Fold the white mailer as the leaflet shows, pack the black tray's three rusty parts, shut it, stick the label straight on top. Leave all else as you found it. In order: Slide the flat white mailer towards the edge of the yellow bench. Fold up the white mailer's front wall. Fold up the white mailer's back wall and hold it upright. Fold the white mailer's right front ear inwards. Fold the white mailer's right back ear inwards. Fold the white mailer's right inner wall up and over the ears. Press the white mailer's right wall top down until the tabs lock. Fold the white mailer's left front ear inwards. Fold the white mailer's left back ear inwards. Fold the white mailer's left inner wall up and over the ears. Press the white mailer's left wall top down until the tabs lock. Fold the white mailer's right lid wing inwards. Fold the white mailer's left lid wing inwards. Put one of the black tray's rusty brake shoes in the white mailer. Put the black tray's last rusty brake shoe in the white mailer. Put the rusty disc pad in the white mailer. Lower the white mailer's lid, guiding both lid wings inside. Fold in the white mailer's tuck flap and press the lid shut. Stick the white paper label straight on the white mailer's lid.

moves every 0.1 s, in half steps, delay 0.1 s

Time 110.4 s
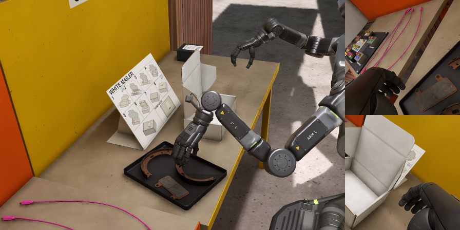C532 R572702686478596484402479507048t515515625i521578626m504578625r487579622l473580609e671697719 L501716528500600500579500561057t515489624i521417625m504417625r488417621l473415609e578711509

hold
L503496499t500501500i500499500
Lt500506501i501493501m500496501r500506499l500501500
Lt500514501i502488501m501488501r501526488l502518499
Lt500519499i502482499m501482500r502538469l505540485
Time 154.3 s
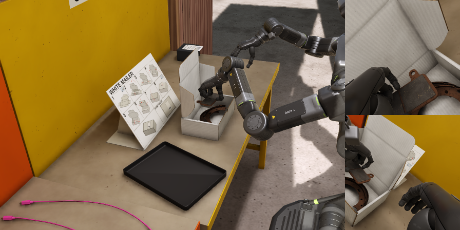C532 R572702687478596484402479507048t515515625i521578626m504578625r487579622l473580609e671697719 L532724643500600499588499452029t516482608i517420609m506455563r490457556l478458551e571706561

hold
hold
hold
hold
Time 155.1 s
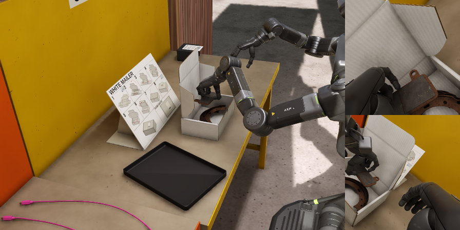C532 R572702686478596484402479507048t515515625i521578626m504578625r487579622l473580609e671697719 L530725647500600500588500452029t516482608i517420609m506455563r490457556l478458550e571706563

hold
L503534497499496502500
L505572498499494502500
L505584498
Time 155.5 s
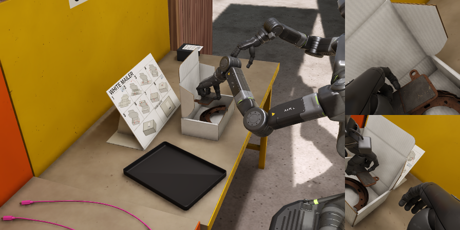C532 R572702686478596484402479507048t515515625i521578626m504578625r487579622l473580609e671697719 L530726646499600500588500453029t516482608i517420609m506455563r490457556l478458550e572707563

L503562499502498501500
L501532498
hold
hold
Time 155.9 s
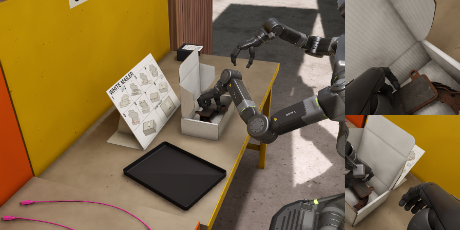C532 R572702686478596484402479507048t515515625i521578626m504578625r487579622l473580609e671697719 L531741647499600500589500455029t516482608i517420609m506455563r490457556l478458550e575713562

hold
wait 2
L501500498
L501504498
L502508496
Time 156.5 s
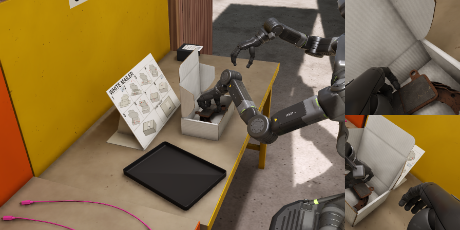C532 R572702686478596484402479507048t515515625i521578626m504578625r487579622l473580609e671697719 L531741647499600500589501455029t516482608i517420609m506455563r490457556l478458550e575713562

L502508496
L502510496
L501508498
L501508498
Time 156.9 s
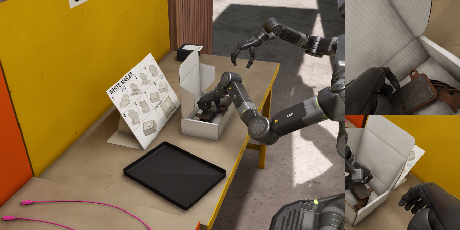C532 R572702686478596484402479507048t515515625i521578626m504578625r487579622l473580609e671697719 L531744646499600500589501455029t516482608i517420609m506455563r490457556l478458550e576714561

L501496498
hold
hold
hold
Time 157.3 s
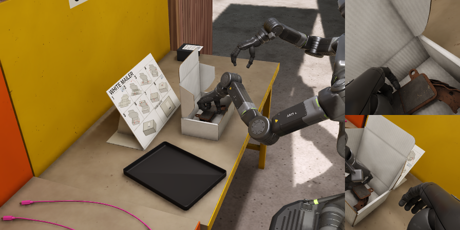C532 R572702686478596484402479507048t515515625i521578626m504578625r487579622l473580609e671697719 L531744647499600500589501455029t516482608i517420609m506455563r490457556l478458550e576714561

hold
hold
L503498497t501485494i502517494
L505498498t500495499i500506499
Lt500501500i500500501
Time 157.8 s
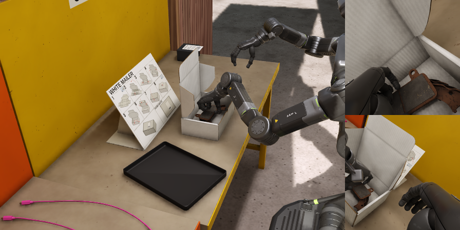C532 R572702686478596484402479507048t515515625i521578626m504578625r487579622l473580609e671697719 L531744647499600500589501455029t516482608i517420609m506455563r490457556l478458550e576714561

Li500498503
L502498496t500502501i500497504
L502496496t499503502i500497504
L502484496t499506506i500494508m500500502r500501501l500501501
L501468498t499506507i499496507m500501506r500500503l501503503
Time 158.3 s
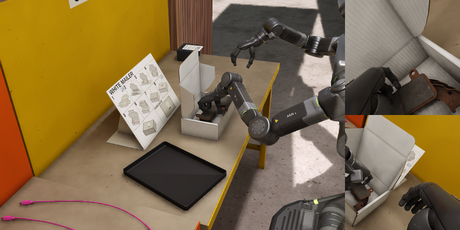C532 R572702686478596484402479507048t515515625i521578626m504578625r487579622l473580609e671697719 L531744647499600500589501455033t515484609i517417613m506455563r490457556l478458550e576715561

L503448495i499499503m500502507r500501505l500501504
L505432489501500503500t500502502i499503498m500501507r500504505l501502504
L508414482502500505500m500500505r500502505l501501505
L512410479504500506500t500501500r500501505
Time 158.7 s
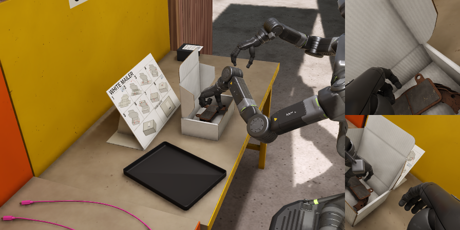C532 R572702686478596484402479507048t515515625i521578626m504578625r487579622l473580609e671697719 L532735646499600501589502455039t515490616i516414618m506457571r490459561l478460555e575712562

L509438484l500499503
L503474493501500503500l500500502
L501496498m500500501
hold
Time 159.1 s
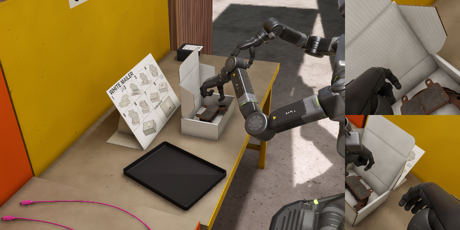C532 R572702686478596484402479507048t515515625i521578626m504578625r487579622l473580609e671697719 L533723643495600502589505455040t515491616i515416617m506457573r490460566l478461559e572709560

hold
Li500499501m500500501
Lt501505504i500494505m499499511r500501505l501500501
Lt503512507i503486507m498488532r499499525l501502514
Lt500516506i505483505m498458546r496472550l499490538
